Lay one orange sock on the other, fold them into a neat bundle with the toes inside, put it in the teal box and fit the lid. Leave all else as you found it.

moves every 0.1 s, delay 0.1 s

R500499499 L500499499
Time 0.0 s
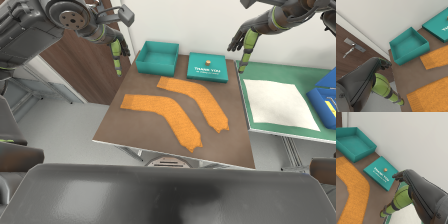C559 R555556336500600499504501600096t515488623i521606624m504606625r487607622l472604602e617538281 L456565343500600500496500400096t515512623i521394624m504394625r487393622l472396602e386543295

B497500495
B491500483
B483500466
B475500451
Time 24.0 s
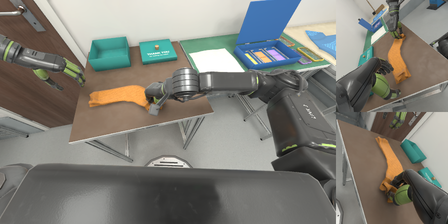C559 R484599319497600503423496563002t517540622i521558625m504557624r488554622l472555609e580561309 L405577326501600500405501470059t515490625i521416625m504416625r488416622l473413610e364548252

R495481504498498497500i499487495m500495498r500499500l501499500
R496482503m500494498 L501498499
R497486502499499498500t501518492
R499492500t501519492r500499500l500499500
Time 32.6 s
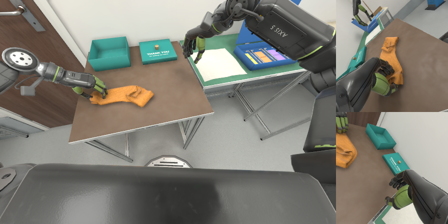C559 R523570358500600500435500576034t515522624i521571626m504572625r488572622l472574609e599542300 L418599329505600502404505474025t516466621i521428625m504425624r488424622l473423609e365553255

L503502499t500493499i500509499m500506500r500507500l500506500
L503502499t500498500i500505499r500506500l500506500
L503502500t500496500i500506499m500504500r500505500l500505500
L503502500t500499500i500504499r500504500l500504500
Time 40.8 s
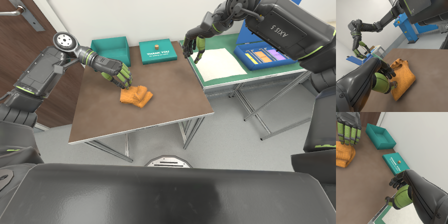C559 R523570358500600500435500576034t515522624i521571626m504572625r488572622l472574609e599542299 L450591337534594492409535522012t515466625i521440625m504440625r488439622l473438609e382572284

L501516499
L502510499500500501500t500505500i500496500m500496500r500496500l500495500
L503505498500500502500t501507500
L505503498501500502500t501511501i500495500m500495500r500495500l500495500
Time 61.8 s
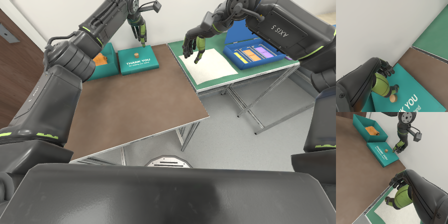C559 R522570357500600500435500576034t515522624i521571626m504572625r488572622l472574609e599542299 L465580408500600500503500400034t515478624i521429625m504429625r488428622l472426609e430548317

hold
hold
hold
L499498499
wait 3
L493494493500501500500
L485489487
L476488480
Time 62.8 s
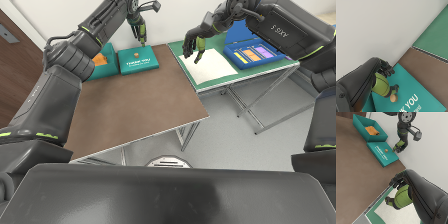C559 R522570357500600500435500576034t515522624i521571626m504572625r488572622l472574609e599542299 L464579408500600500502500400034t515478624i521429625m504429625r488428622l472426609e428548317

L474493477
L480503482
L489512490499501500500
L496510496
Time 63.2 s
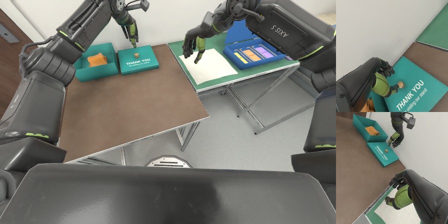C559 R523570357500600500435500576034t515522624i521571626m504572625r488572622l472574609e599542299 L455577400500600501502501400034t515478624i521429625m504429625r488428622l472426609e415551313

hold
hold
hold
hold
hold
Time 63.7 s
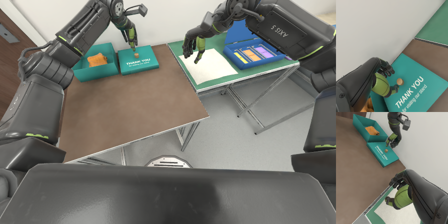C559 R522570357500600500435500576034t515522624i521571626m504572625r488572622l472574609e599542299 L454580399500600500501500400034t515478624i521429625m504429625r488428622l472426609e413552313

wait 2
L500507499
L501515499
L500518499
L500516499
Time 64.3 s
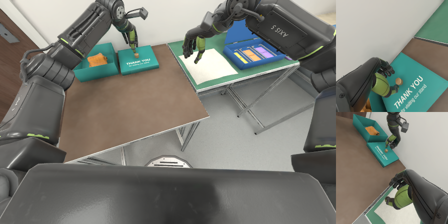C559 R522570357500600500435500576034t515522624i521571626m504572625r488572622l472574609e599542299 L454583399500600500501500400034t515478624i521429625m504429625r488428622l472426609e413554312

L500513499
L500511499e499503499
L500510499
L500508499
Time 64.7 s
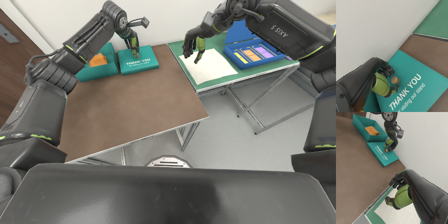C559 R522570357500600500435500576034t515522624i521571626m504572625r488572622l472574609e599542299 L454590399500600500501500400034t515478624i521429625m504429625r488428622l472426609e412557312

L500506498
L500501499
hold
hold
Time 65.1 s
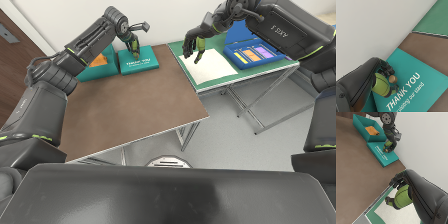C559 R522570357500600500435500576034t515522624i521571626m504572625r488572622l472574609e599542299 L454593399500600500501500400034t515478624i521429625m504429625r488428622l472426609e412558311

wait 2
L500499499
L500500499
L500501499
L500501499
L500501499t500495500i500505500m500504500r500505500l500505500
L500502499
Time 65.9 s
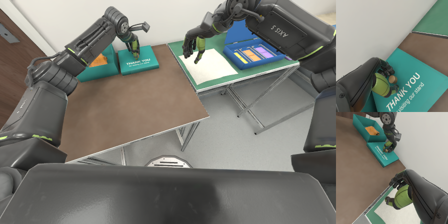C559 R522570357500600500435500576034t515522624i521571626m504572625r488572622l472574609e599542299 L454593399500600500501500400034t515478624i521429625m504429625r488428622l472426609e412558312

Lt500495500i500505500m500504500r500505500l500505500
Lt500494500i500505500m500504500r500505500l500505500
L499502499i500505500m500504500r500505500l500506500
Lt500493499i500505500m500504500r500505500l500506500
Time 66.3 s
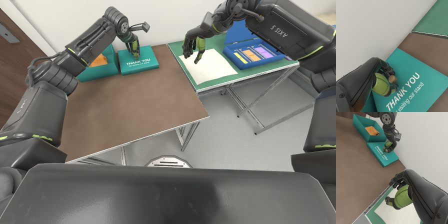C559 R522570358500600500435500576034t515522624i521571626m504572625r488572622l472574609e599542299 L454593399500600500501500400026t515475625i521434625m504434625r488435622l472433609e412558312

Lt500492499i500501500m499500500r500505500l500506500
L499501499m500499500r500505500l500506500
Lt501493499i500505499m500502500l500502500
Lt502479493i500514496m501507498
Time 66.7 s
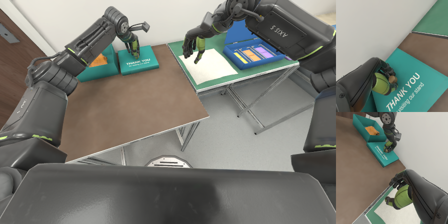C559 R522570358500600500435500576034t515522624i521571626m504572625r488572622l472574609e599542299 L454593399500600500501500400020t515471625i521437626m504435625r488441622l472440610e412558312

Lt504465484i499522492m500511496
Lt505461480i499523490m500511495
L500501499t505461480i498524490m500513495r500502500l501502500
L500501499500500500500m501513495
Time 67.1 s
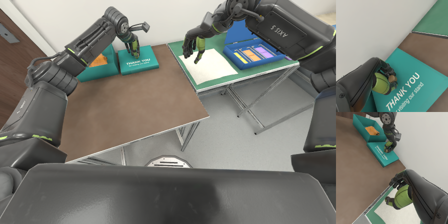C559 R522570358500600500435500576034t515522624i521571626m504572625r488572622l472574609e599542299 L454593399500600500501500400014t516467624i523439626m503437625r488443622l472441610e412558312

L500501499i493518492m502516494
Lt505465481i492511495m502520492r500502500l500502500
hold
Lt506465482i493514493m503518494r500502500l500502500
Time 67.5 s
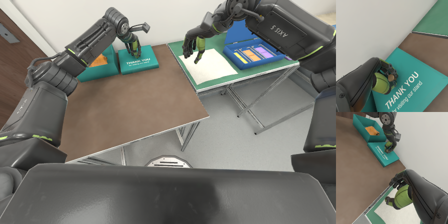C559 R522570358500600500435500576034t515522624i521571626m504572625r488572622l472574609e599542299 L454593399500600501501501400007t514463623i526448623m502434625r488445622l473443610e412559312

hold
Lt510467483m505522493
Lt504471483i501516492m503520494
hold
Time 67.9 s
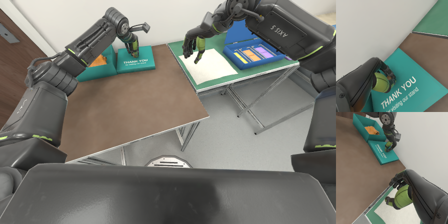C559 R522570358500600500435500576034t515522624i521571626m504572625r488572622l472574609e599542299 L454593399499600501502501400002t516457621i518448623m502432626r486447622l473445610e412559312

hold
L500500499500500500500t502470482m502520493r500501500l500501500
L500501498499500500500t501477488i496510495m502514496r500497500l499498500
Lt498497498i497497500m501505498r500492501l500492500
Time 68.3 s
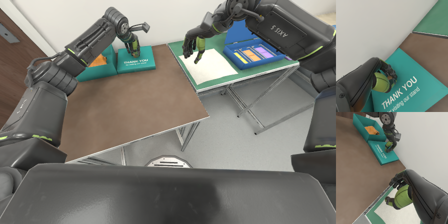C559 R522570358500600500435500576034t515522624i521571626m504572625r488572622l472574609e599542299 L454593399499600501502501400001t518457622i524450623m503433626r487447622l473445610e412559311

Lt497518503i499483502m501495499r499482501l499482500
Lt496523503i501478502m501493499r499481500l500482500
L500500499t496525502i500480501m501492499r501487499
L500499499i499489500m501493500r501493499l501494499
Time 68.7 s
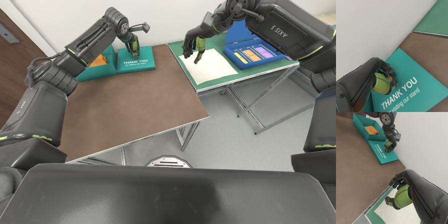C559 R522570357500600500435500576034t515522624i521571626m504572625r488572622l472574609e599542299 L454593399499600501502501400022t516470624i522435625m504430625r486432623l472429610e412559311

L500499499t499510500i499494500m500498500
L500498499501500500500i500498500m500501500r500499500
hold
L500498499t501492500i500502500
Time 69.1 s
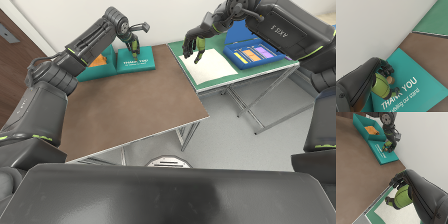C559 R522570357500600500435500576034t515522624i521571626m504572625r488572622l472574609e599542299 L454593399499600500501500400046t514486624i521424625m504425625r487425622l473423609e412558311

Lt502479497i500508499m500503499
L500497499t503469493i500514498m500506499
Lt500503501i500499501m500499501
L500496499t499514503
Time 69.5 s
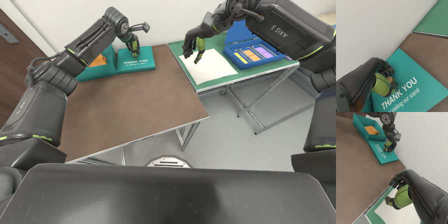C559 R522570357500600500435500576034t515522624i521571626m504572625r488572622l472574609e599542299 L454593399499600501502501400022t516467622i521432624m504428624r487425622l473423609e412558311

L500493499
L500483499i500498500m500499500
L500475499
L500473499
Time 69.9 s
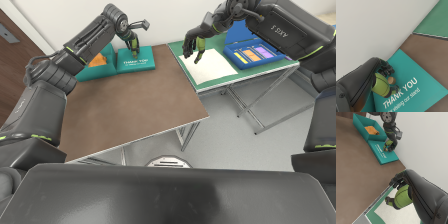C559 R522570357500600500435500576034t515522624i521571626m504572625r488572622l472574609e599542299 L454590399499600501502501400039t515480625i521426626m504425626r487425622l473423609e412557312

L500478498
L501487499
hold
L500499499
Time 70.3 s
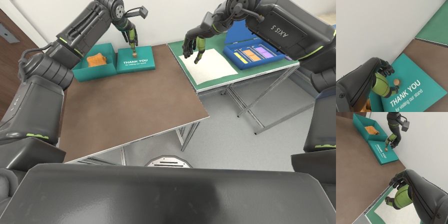C559 R522570357500600500435500576034t515522624i521571626m504572625r488572622l472574609e599542299 L454581399499600501502501400040t515480625i521426625m504426625r487425622l473423609e413553312

hold
hold
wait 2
L496507500500505500500t500496500i500502500m500501500r500503500l500503500
L493514501500509500500t501487498i500506499m500503499
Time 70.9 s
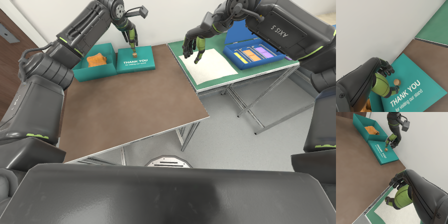C559 R522570357500600500435500576034t515522624i521571626m504572625r488572622l472574609e599542299 L454581399499600501502501400040t515480625i521426625m504426625r487425622l473423609e413553312

L492517501499509500500t500494499i500503499m500502499
L494515501499507499500t500502500i500501500m500502500
L497513500i500498501
L499511499
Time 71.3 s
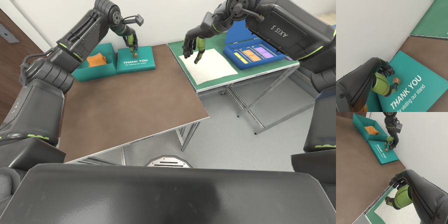C559 R522570357500600500435500576034t515522624i521571626m504572625r488572622l472574609e599542299 L451589400500600500489500401031t515475624i521429625m504428625r488428622l473426609e411557311

L500510499
L500510499
L501505499
hold
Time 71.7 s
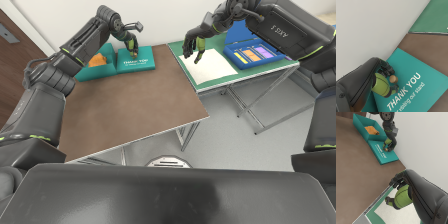C559 R522570357500600500435500576034t515522624i521571626m504572625r488572622l472574609e599542299 L451593400500600500489500401034t515478624i521428626m504429625r488428622l473426609e410559311

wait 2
L500501499
L500501499500501500500
hold
Lt500495500i500506500m500505500r500505500l500506500
hold
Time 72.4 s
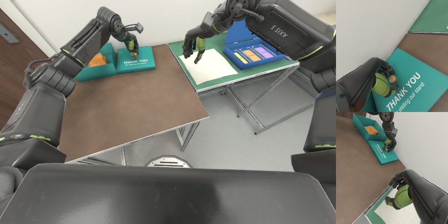C559 R523570358500600500435500576034t515522624i521571626m504572625r488572622l472574609e599542299 L451593400500600500488500401034t515478624i521429626m504429625r488428622l473426609e410560311

Lt500495500i500506500m500505500r500505500
Lt500496500i500507499m500505500r500505500l500505500
Lt500496500i500507499m500505500r500505500
Lt500501500i500507500m500505500r500505500l500504500
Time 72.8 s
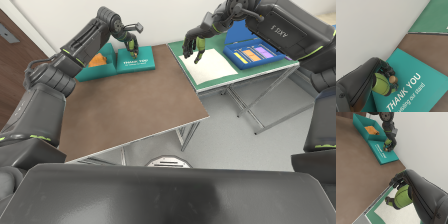C559 R522570358500600500435500576034t515522624i521571626m504572625r488572622l472574609e599542299 L451593400501600500488500401024t515473624i521434626m504435625r488434622l472433609e410560311

Li501500500m500505500r500505500l500504500
Lt501491498i500504499m500502499r500505500l500505500
Lt502474492i499510496m500504498
Lt504461483i499518493m500508496
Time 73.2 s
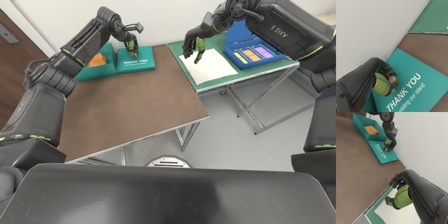C559 R522570358500600500435500576034t515522624i521571626m504572625r488572622l472574609e599542299 L451593400500600500488500401019t515473624i521438625m504439626r487441622l472439609e410559311

Lt505461481i499520491m501510495
Lt505462481i499523490m501513494r500502500l500502500
hold
Lt504463482
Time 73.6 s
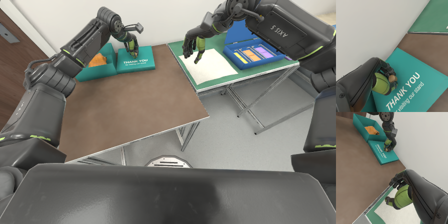C559 R522570358500600500435500576034t515522624i521571626m504572625r488572622l472574609e599542299 L451593400500600500488500401014t516467624i523438625m504438625r488443622l472441609e410560311

L500501499i494520491m501514494
hold
hold
hold
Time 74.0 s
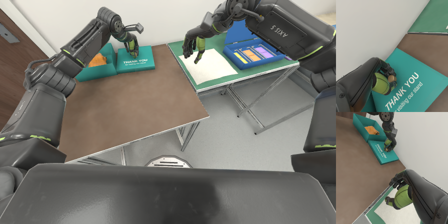C559 R522570358500600500435500576034t515522624i521571626m504572625r488572622l472574609e599542299 L452593400500600501488501401014t513467623i520439625m503436625r488444622l472442609e410560311

hold
L499492499
L498485498
L499476497t508467484i501520492
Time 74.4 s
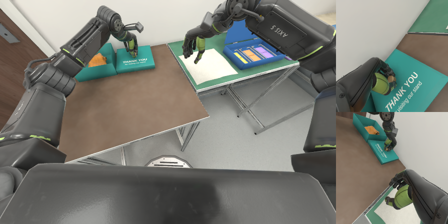C559 R522570357500600500435500576034t515522624i521571626m504572625r488572622l472574609e599542299 L451592400500600500488500401014t512467623i519439625m503436625r488444622l472442609e410559311

L500471495t507474490i502516495m502514495
L501464493t507475490i501515495
L499459491t505475490
L491457491t503475490i498515494
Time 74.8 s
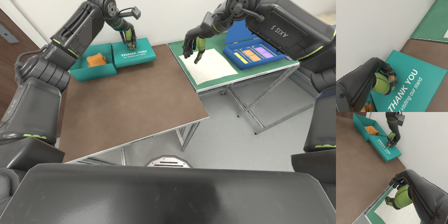C559 R522570357500600500435500576034t515522624i521571626m504572625r488572622l472574609e599542299 L451579398500600500488500401014t516467624i522440625m503437626r488444622l472442609e410554311

L482460491500499500500
L471473490501498499500
L463487488502498499500e472498484
L458498488502498499500
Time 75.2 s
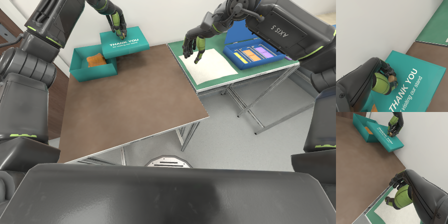C559 R522570357500600500435500576034t515522624i521571626m504572625r488572622l472574609e599542299 L442565394501600501490501401014t517467624i522440625m503437626r488444622l472442609e406548309

L458500489502497498500
L459502488502497498500
L459501488503497499500
L459501488503497499500t501475490
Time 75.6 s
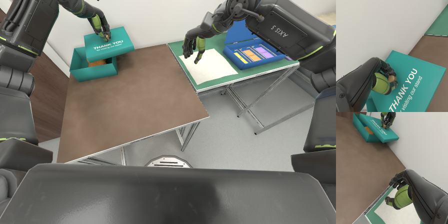C559 R523570357500600500435500576034t515522624i521571626m504572625r488572622l472574609e599542299 L424566390503600505494505400014t517467624i522440625m503437626r488444622l472442609e393550301

L460501488502498499500
L460501488502498498500
L461501489502497499500
L469500491502497499500
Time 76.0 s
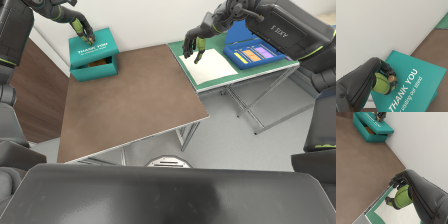C559 R523570358500600500435500576034t515522624i521571626m504572625r488572622l472574609e599542299 L407567385505599509498509400014t516467624i522440625m503437626r488444622l472442609e384553292

L479500493
L490499496
L497498498
hold
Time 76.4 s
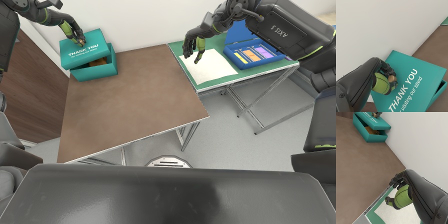C559 R523570358500600500435500576034t515522624i521571626m504572625r488572622l472574609e600542299 L399568383506599510500510401014t516467624i522440625m503437626r488444622l472442609e380553287

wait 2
L501498499501500500500
hold
Lt500475490m502514494
hold
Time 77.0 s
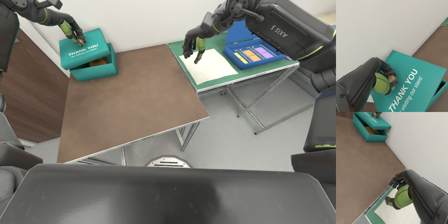C559 R523570358500600500435500576034t515522624i521571626m504572625r488572622l472574609e599542299 L399567383506599511500511401014t516467624i522440625m503437626r488444622l472442609e379553286

L501499499
hold
hold
L502498499
Le500498500
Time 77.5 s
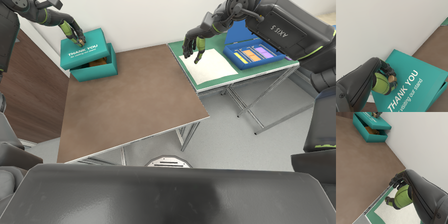C559 R523570358500600500435500576034t515522624i521571626m504572625r488572622l472574609e599542299 L399568383506599511500511401014t515468624i522440625m504437626r488444622l472442609e379553286

hold
L501498499
hold
hold
L504501499501505502500
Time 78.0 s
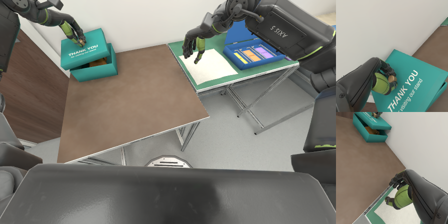C559 R523570358500600500435500576034t515522624i521571626m504572625r488572622l472574609e599542299 L399568383506599511500511401014t515468624i522440625m504437626r488444622l472442609e379553286

L506504499502509504500
L505507498502507503500
L503509498501504501500
L501509499t503475490m500514493
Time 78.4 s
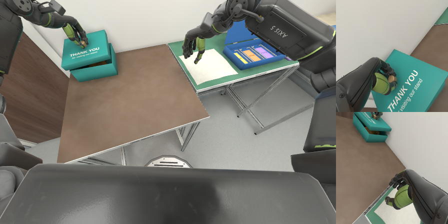C559 R523570358500600500435500576034t515522624i521571626m504572625r488572622l472574609e599542299 L400570383503599512491513401014t515468624i522440625m504437626r488444622l472442609e379554286

L501509500
L502507501
L503503502500500501500
L504501504
